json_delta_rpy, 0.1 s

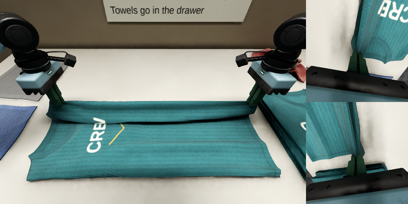R 531 -316 876, -8 0 -100, 100 0 -8, 3. L 531 300 876, -8 0 -100, -100 1 8, 3. Base. Head 0 48. Camera 221 0 1216, 67 0 -74, 0 -100 0

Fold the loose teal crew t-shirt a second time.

{"right": {"position": {"x": 7.5, "y": 0.6, "z": -6.6}, "rotation": {"roll": 0.0, "pitch": 1.8, "yaw": 0.0}, "grip": 0.00}, "left": {"position": {"x": 7.5, "y": -0.2, "z": -7.0}, "rotation": {"roll": -0.1, "pitch": 1.6, "yaw": 0.0}, "grip": 0.00}}
